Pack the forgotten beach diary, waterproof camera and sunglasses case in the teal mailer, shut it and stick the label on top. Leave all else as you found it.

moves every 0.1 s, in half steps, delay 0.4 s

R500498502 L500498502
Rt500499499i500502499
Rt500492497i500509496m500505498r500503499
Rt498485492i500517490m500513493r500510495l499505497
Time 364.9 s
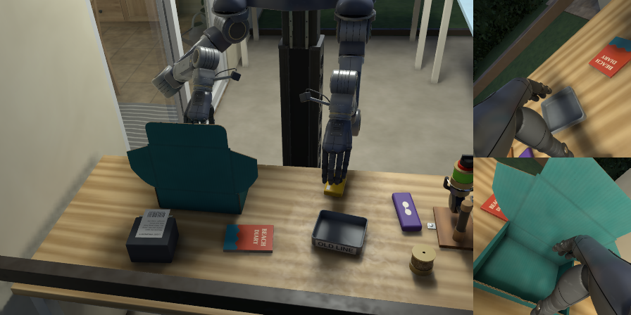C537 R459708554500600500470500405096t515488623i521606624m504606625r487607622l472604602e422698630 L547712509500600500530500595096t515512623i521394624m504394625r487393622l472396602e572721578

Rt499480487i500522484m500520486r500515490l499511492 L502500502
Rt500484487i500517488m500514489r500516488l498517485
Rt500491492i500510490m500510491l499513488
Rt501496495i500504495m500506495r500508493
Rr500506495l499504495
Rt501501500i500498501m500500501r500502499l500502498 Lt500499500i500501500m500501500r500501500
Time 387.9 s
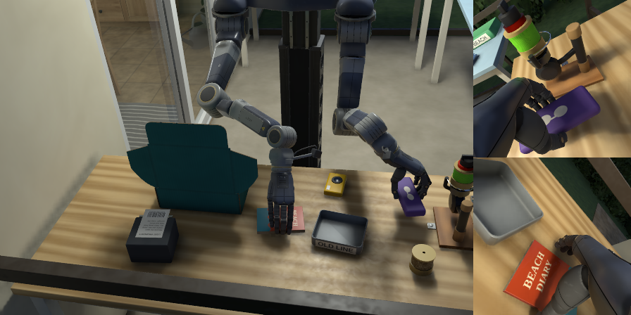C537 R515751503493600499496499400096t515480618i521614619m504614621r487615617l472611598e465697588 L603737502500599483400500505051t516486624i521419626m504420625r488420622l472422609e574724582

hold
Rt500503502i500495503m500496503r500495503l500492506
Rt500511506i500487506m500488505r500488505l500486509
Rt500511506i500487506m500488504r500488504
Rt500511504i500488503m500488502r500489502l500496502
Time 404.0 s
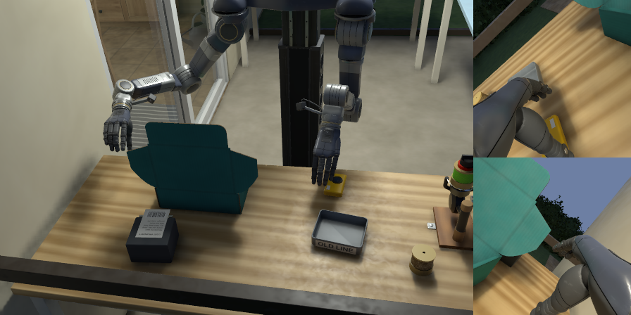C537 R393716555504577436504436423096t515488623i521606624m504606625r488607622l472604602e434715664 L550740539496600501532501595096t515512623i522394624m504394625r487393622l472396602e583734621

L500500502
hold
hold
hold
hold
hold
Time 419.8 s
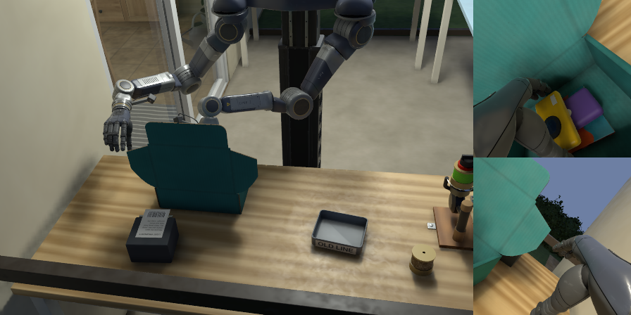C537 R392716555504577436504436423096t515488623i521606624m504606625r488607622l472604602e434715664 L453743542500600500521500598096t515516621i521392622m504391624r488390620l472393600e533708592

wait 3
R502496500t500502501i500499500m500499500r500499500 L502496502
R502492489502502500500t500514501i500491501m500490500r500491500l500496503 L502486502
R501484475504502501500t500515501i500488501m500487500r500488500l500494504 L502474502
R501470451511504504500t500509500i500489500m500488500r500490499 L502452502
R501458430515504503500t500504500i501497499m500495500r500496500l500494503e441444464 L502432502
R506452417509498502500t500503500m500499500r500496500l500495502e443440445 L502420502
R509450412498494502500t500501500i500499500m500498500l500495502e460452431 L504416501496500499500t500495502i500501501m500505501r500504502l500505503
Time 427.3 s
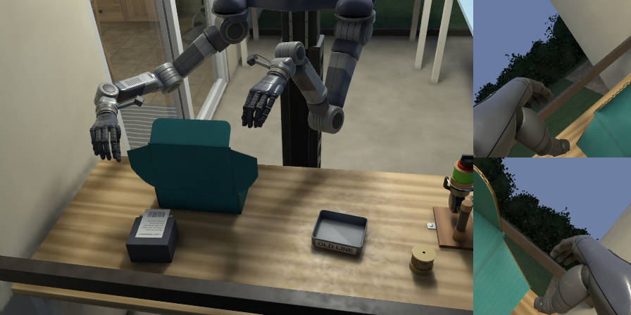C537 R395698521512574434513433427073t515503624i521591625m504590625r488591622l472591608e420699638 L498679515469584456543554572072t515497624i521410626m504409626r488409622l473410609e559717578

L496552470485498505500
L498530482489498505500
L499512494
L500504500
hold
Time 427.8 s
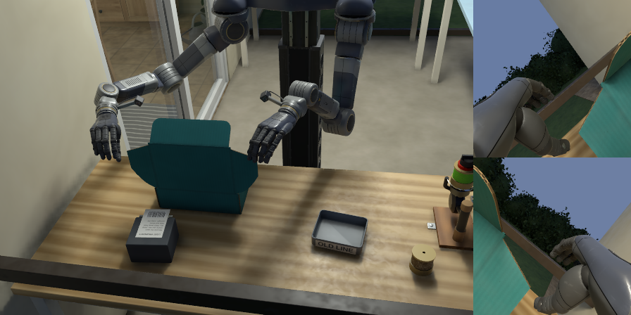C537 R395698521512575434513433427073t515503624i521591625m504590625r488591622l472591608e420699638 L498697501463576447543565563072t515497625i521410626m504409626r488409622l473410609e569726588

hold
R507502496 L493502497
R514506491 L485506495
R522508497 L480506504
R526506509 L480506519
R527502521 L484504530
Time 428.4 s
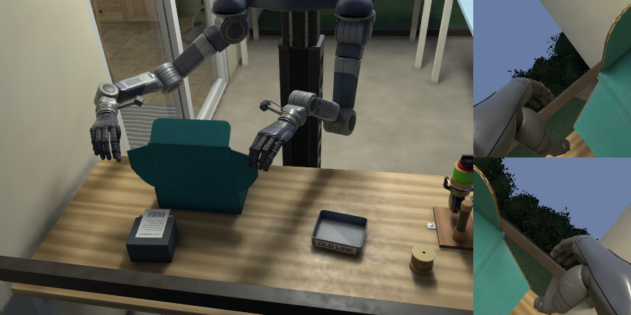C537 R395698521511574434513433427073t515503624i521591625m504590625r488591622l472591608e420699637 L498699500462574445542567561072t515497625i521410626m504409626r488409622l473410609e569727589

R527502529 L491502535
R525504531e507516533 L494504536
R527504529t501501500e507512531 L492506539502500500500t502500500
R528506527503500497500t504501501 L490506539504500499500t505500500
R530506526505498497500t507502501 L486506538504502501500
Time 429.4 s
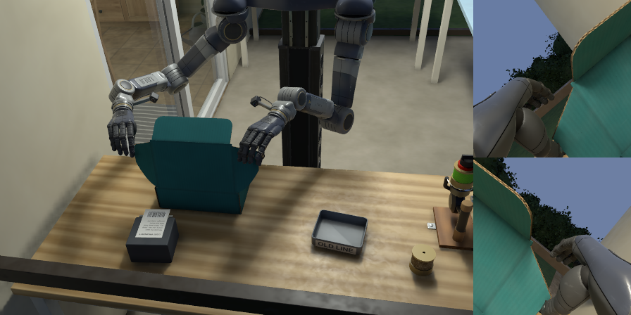C537 R406701530511576436513435425075t508501623i521591625m504590625r488591622l472591608e424705648 L491701512463576446543565562074t508499623i521410626m504409626r488409622l473410609e568729595

R522506497524484480500t501504500i500497500m500497500r499497500l500498501 L483506506528514508500t501496500i500503500m500503500r500503500l500501500
R522504497522482479500t498505500m500499500 L483506508529518510500t499496501i500501500m500501500
R522504499520482477500t498510500i500495500m500498500r500495500l500497501e485470469 L483506508527520512500t498490500i500503500m500502499r500504500l499502500
R524504499516480478500t500517499i500492500m500496500e488474466 L482506510526522515500t500485500i500506500m500504499r500503500
R525506501513478477500t502518499i500492500m500495500r500496500l500496500 L480506511524522517500t501481499i500508500m500505500r500503500l499500499
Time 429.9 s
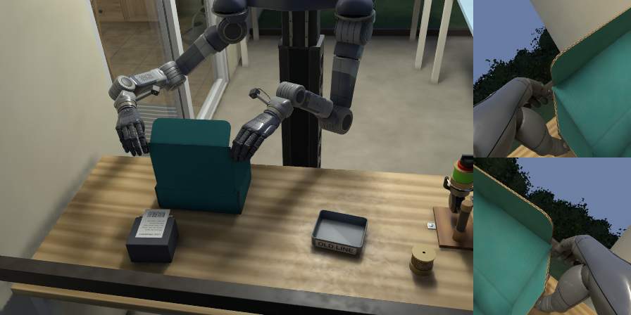C537 R414704534528583452515447417072t518504625i521591625m504590625r488591622l472591608e420700646 L485704519455583467548554570072t518497624i521410626m504410626r488409622l473409609e566726591

R524508505509478477500t502517498i500491499m500493499r500496500l500496500 L485510514520520516500m500503500l499498499
R523512509506482480500i500492500m500492500r500491500l500492499 L488514519514518515500t503485498i500509500m500507500r500507500l499503499
R521520520504488489500t502506499r500491500l500492500 L495520526506512511500t502491498m500507499r500509500l499505498
R515526531t501502500m500496500r500492500l500493500 L505524532t501495499i501506499m500506500r500509500l500506498
R512534536t500500501m500498500r500495500l500495500 L508534537t500499500i501505499m500504500r500507500l500505499
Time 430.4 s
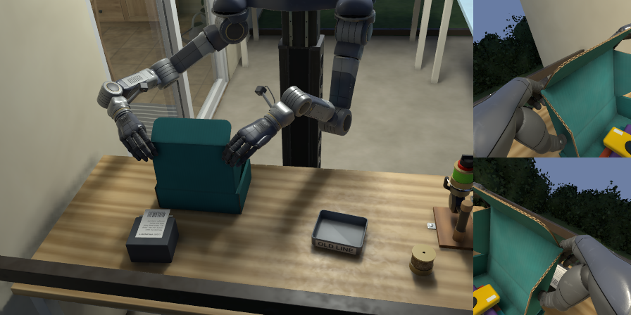C537 R420705534551581472521457412053t514516624i520582625m504585625r488585622l472587610e417694638 L480705521442581496555543572056t513486625i520416626m504414625r488414622l473416611e565725587

R510542537500500500500t500498501i501497500 L508542537t500501500
R509548533t500498500i500499499 L507548533i500502500m500501500
R506550527i500501500e514524526 L508550527t500501500
R497542525t500501500i499500500e509516523 L515544523t500499500i500499500r500499500l500499500
R489532525t500501500i500500501m500501500r500501500l500501500e505510515 L521536520t500499500i500499500m500499500r500498500l500498500
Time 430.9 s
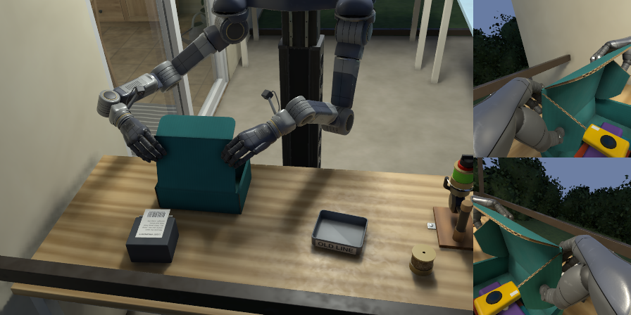C537 R425712541561577480525458413040t514522624i521577626m504577625r488573622l472575609e420700641 L479712530436576507558543569040t514478624i521422625m504423625r488426622l473424609e570729594

R486524521t501500500i500501500m500503500r500503500l500503500 L523526513t501501500i500498500m500498500r500497500l500497500
R487516517t501498500i500503500m500504500r500504500l500505500 L523516509502500500500t501502500i500497500m500497500r500497500l500496500
R492506512t501496500i500504500m500504500r500504500l500505500 L516508507t501504500i500496500m500497500r500496500l500495500
Rt501490501i500507500m500507500r500511500l501508500 L507504503t501509501i500493500m500494500r500491500l500492500
Ri500506500m500506500r500509500 Lt501509501i499494500
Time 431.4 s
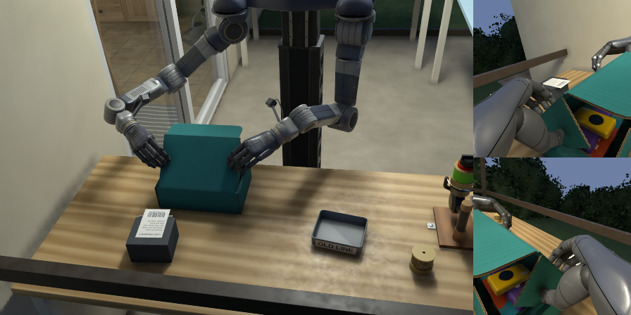C537 R424723548561577480525458413044t513519624i520578626m504577625r488574622l472575609e423704645 L482723536436577506558543569044t513480624i521421625m504422625r488425622l473424609e574732602

Ri500503499 Lm499497500
R502498500t500497500i500499500m500501500r500501500l500503500 Lt500504500i499500500l500498500
R500492502i500498500m500497500 Li500502500l500498500
R499480506500500502500 Li501503500
R502460518501502504500
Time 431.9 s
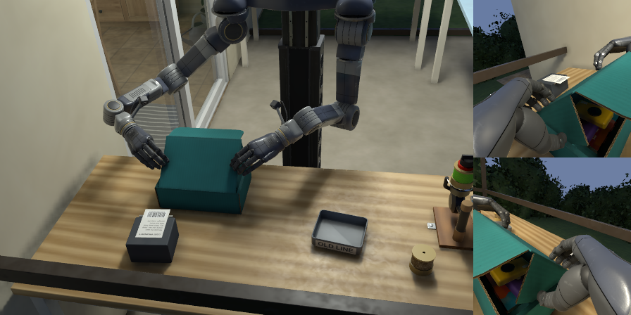C537 R422725550561577480525458413062t515510625i521587626m504588625r488586622l473585609e423705646 L485725537436577507558542569062t515489624i521412625m504413625r488415622l473414609e576733605

R507440539502504508500 Li500503500m500501500
R511428557502506510500e495492561
R513424561502508510500e495486562 Lm500502500
R523436548503508512500
R541458528503510512500 Li500503500
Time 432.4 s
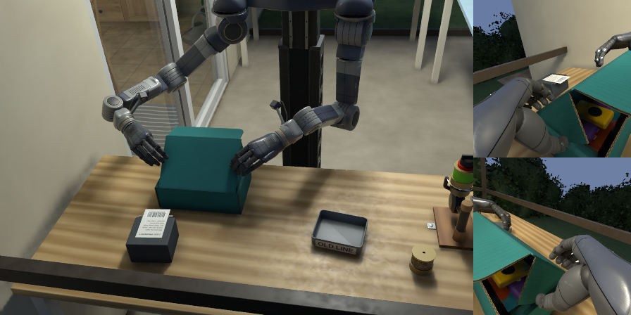C537 R422719553559578480525459412062t515508625i521586625m504585625r488586622l473588609e422704651 L485725537436577507558542569064t515492624i521413625m504412625r488414622l473412609e576733605

R559480507503510512500 L502500498t500505500i500497501m501496500r500495500l500496499
R570494493501510512500 L502496489
R575500486501512512500e511512512 L500492473i500496500m500496500
R571502486500510510500e506506509 L494492454i500499500m500499500
R563502488500508508500 L487496433m500501500
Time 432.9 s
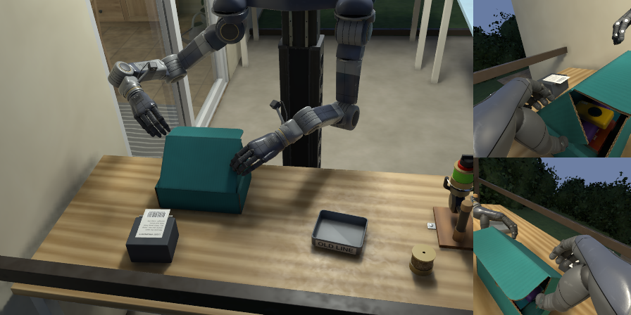C537 R429703565548585477521463409062t515508625i521586625m504585625r488586622l473588609e423703664 L485725537436577507558542569064t515492624i521413625m504413625r488414622l473412609e576733605

R555502490499506506500 L480500416m500501500
R549502491499504506500t501500499 L472504412
R545502492499504506500 L469508415498498500500
R545504492499504506500 L462512429
R545502492497504505500 L448514452
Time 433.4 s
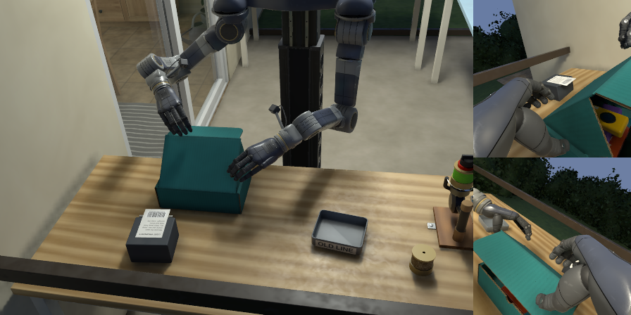C537 R447703561537589473516466407062t515508625i521586625m504585625r488586622l473588609e425705665 L483724524436577507559542569072t515496624i521409626m504409625r488409622l472408608e570729593

R539506493497504505500e501502494 L436518477
R527512494499504504500 L424524498
R518520496498502502500t500500501 L427524512
R511526495 L443518519
R505528495497502503500 L464514520
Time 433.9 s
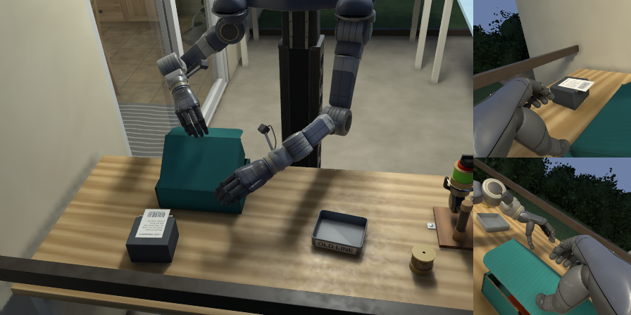C537 R458704558530591471514466407062t515508624i521586625m504585625r488586622l473588609e425706663 L471727505436577507558542569072t515497624i521409626m504409625r488409622l472408608e561719579

R503530493 L480508519
R500530490497500503500 L491504514
R499532484494500501500 L496504511
R498534482494502501500t500502500 Lt503503500
R496534482494502501500 Lt504503500
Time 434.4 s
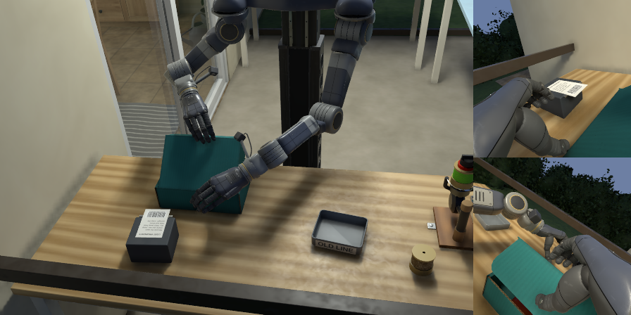C537 R461711556527591469513464407063t515507625i521586625m504585625r488586622l473588609e429710663 L456732508436577506558543569072t514496624i521409626m504409625r488409622l472408608e555716579

R497534486492502502500t499503500 Lt505504500
R499536496493502504500 Lt505505500
R501538506499502506500t498499500i500505500m500505500r500505500l500505499e520512516 Lt505505500
R505532511508504510500t498498500 Lt506505499
R505526515518504515500m500504500 L501500504t506506499
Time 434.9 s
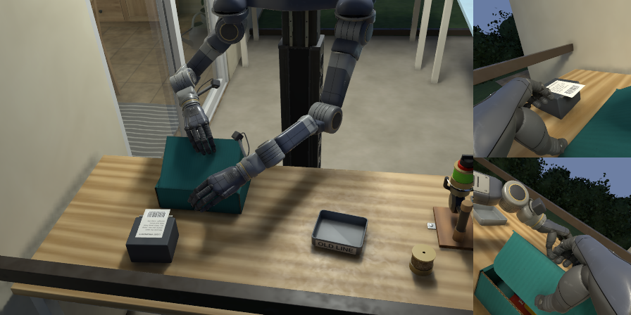C537 R461719552526590465513461409065t516506624i521586625m504585625r488586622l473588609e435716664 L455732509436577506558543569070t512494624i521409626m504409625r488409622l472408608e555716579

R506522517526504517500t497500500i500501500m500502500 L510494498
R505522515529504518500 L521480491500500498500t501495500i500505499m500508500r500507500l500507501
R505524511525504519500t500499500 L533464484498502492500t498488500i500510499m500512500r500512500l500512501
R504526507520502518500t501500500m500497501 L540456487497504486500i500511500m500511500r500511500l500506500
R503524505515502513500i500499500m500495501 L541460499497506478500t499497500i500502500m500501500r500505500l500503500
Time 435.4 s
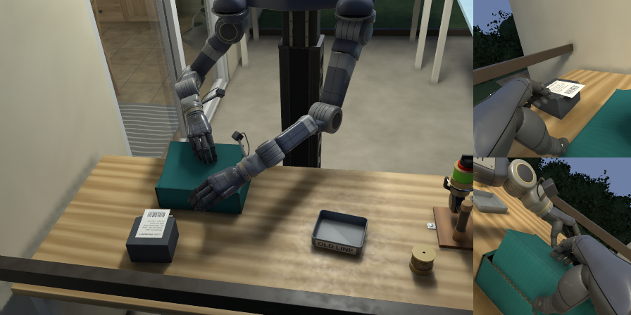C537 R461727554518593469513466407073t515503624i521591625m504591625r487591622l473592608e437717665 L455732509436577506558543569070t515494624i521409626m504409625r488409622l472408608e555716579

R501514504510502506500i500499500 L540468516496508472500t500493500i500504500m500502500r500502500l500502500
R500496502m500494500 L540478534496510470500t500501500i500501500m500501500
R499476504498502498500t500507500i500493500m500492500r500493500l500490501 L541486546496510470500t500495500i500505500m500503500
R497450505485506495500t500512500i500488500m500488500r500489500l500485501 L542488550495510468500t500501500i500502500
R495434507474508493500t500511500i500488500m500488500r500489500l500487500 L540488553495510468500t500495500i500502500
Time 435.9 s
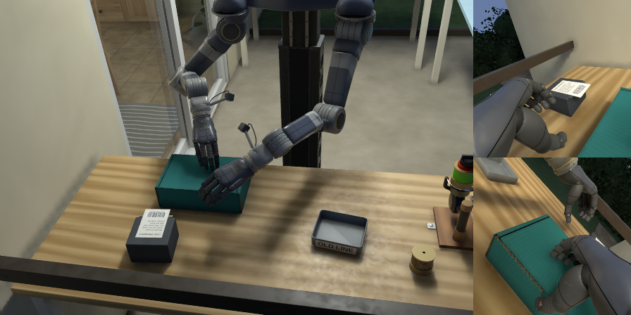C537 R461734557503599488514488402075t515503624i521591625m504594625r487591622l473592608e431713657 L463724506445583507565537567050t515485624i521420625m504421625r488421622l473417609e557714575

R494430510470510492500t500511500i500488500m500488500r500488500l500489500e521512540 L540488553495512468500t500501500i501500500
R494432510469510490500t500510500i500488500m500488500r500488500l500495500 L540488551493514469500i500499500
R491436506470508492500t500509500i500495500m500494500r500494500l500495500 L540488551491514469500
R487444499470508494500t500503500i500496500m500495500r500495499 L535490546492514473500
R482456492472508496500t500503500 L526492533494512481500
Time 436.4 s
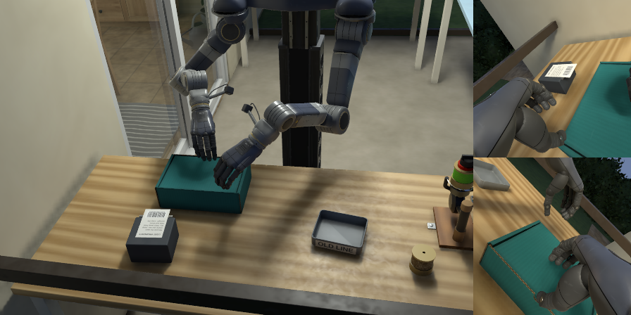C537 R460723557505597476509475403049t515514624i521578625m504579626r487580622l473577609e434715662 L477720519475597506580517558044t515481624i521423625m504423625r488422622l473420609e561715574

R476470483475508499500t500503499i500496499m500497499r500498500 L517496521497506488500
R468486474480508500500t500502500i500499500m500499500 L508498508499502494500i500501500
R462500465482508500500
R455512455486508501500
R450524448489506505500e489500480
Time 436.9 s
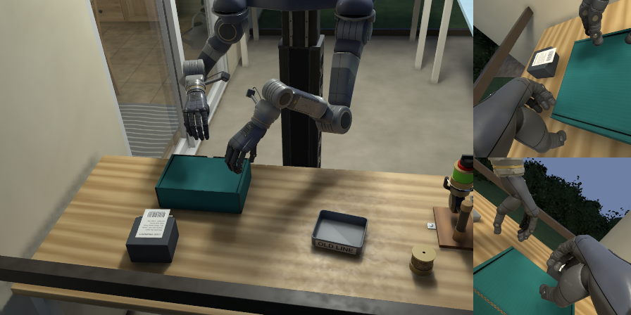C537 R456707556507586449499449414030t515524625i521569625m504568626r487569621l473571609e442720668 L487718530498600500588501548046t515483624i521422625m504423625r488422622l473420609e561715573

R444536441491506506500e483494477
R441542437491508504500e481492469
R441544435491508504500
R443542437493508506500 L501500504
R446538442495508505500
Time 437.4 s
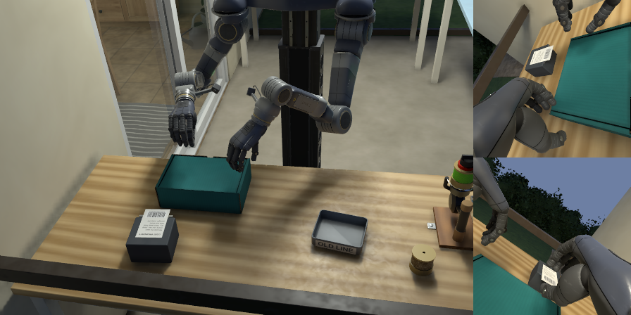C537 R445709545503579438495439421028t515525625i521568626m504568626r488569622l473571609e442721666 L487718530500600500588500548046t515483624i521423625m504423625r488422622l473420609e561714573

R457532452495506505500
R470522468495504503500
R484512483
hold
hold
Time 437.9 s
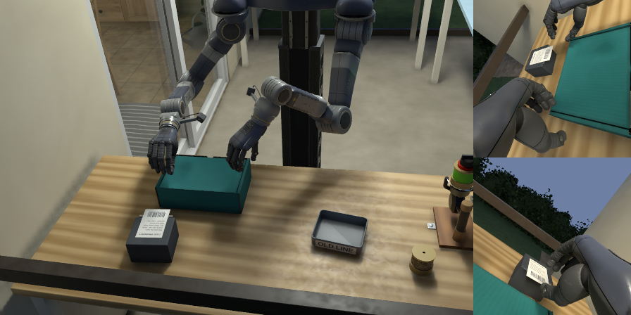C537 R429720527495575434492434426028t515525625i521568626m504568626r488569622l473571609e436718656 L487718530500600500588500548046t515483624i521423625m504423625r488422622l473420609e561715573

hold
hold
R500508492
R498518480498500500500
R494526471496500501500
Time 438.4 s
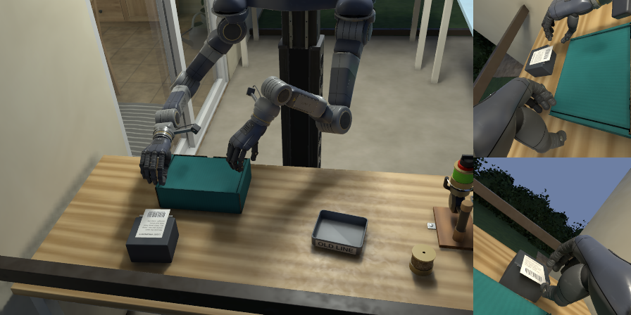C537 R424724522493573432492432427028t515525625i521568626m504568626r488569622l473571609e433716652 L487718531500600500588500548046t515483624i521423625m504423625r488422622l473420609e561715573

R492532465
R492534463496500501500
R494532462
R495524466
R497518468498502500500
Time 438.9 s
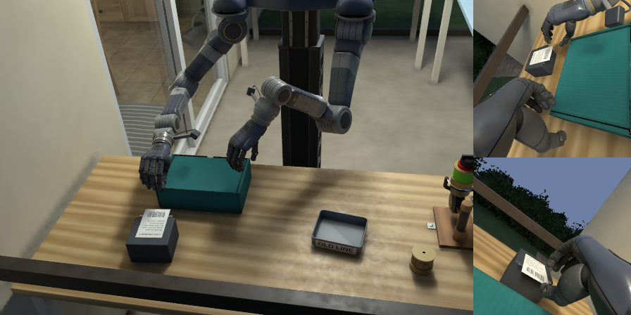C537 R423727517493572431492431428028t515525625i521568626m504568626r488569622l473571609e432714649 L487718530500600500588500548046t515483624i521423625m504423625r488422622l473420609e561715573

R498512472
R499508478
R499502488
hold
hold
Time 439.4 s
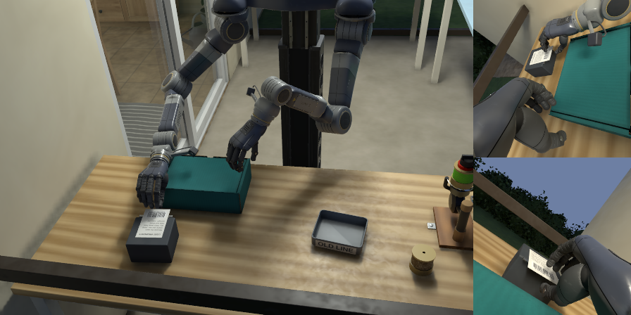C537 R421736506493571430492429430028t515525625i521568626m504568626r488569622l473571609e428708637 L487718530500600500588500548046t515483624i521423625m504423625r488422622l473420609e561715573

Rt500505500i500495500m500495500r500495500l500496500
Rm500494500l500495500
Rt500505500i500494500m500494500r500494500l500495500
Rt500505500i500494500m500494500r500494500l500495500
Rt500505500i500494500m500494500r500494500l500495500
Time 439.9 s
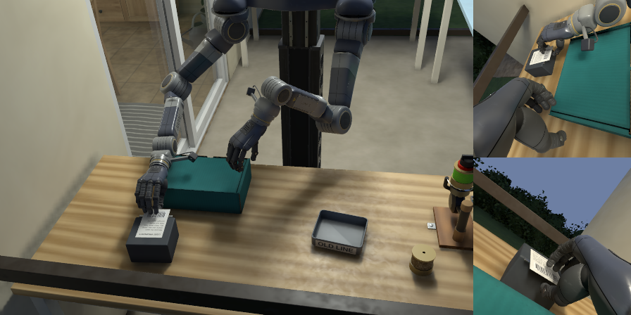C537 R421737504492571429492429430026t515526625i521567626m504567626r488568622l473570609e427707635 L487718531500600500588500548046t515483624i521423625m504423625r488422622l473420609e561715573

Rt500505500i500494500m500494500r500494500l500495500
Rt500505500i500494500m500494500r500494500l500495500
Rt500501500i500494500m500499499r500494500l500495500
Rt500504499i500498499m500497498r500493500l500492500
Rt501511496i500496497m500496497
